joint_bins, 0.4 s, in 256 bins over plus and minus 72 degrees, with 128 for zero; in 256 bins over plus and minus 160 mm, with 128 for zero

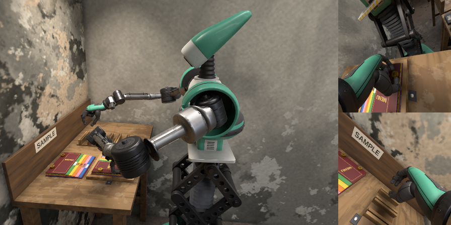R joints 48 48 -52 102 28 -50 42, 606 -182 998, 33 6 -94, 93 17 34, 21, tips 15 29 125, 24 65 125, 6 65 125, -10 40 66, -21 39 60. L joints 70 37 -89 92 108 -83 -99, 355 84 888, 1 1 -100, 87 49 1, 13, tips 19 -28 106, 17 -65 108, 7 -45 63, -10 -43 56, -22 -42 51. Torso joints 334. Base. Camera 144 908 1500, 2 -94 -35, -100 -4 6

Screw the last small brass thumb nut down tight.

128 128 128 128 128 128 128 58 128 128 128 128 128 128 128 128 128 128 128 128 128 128 128 120 155 130 156 111 178 200 32 127 128 128 128 128 128 128 129 136 128 131 133 128 129 133 128 128 128 128
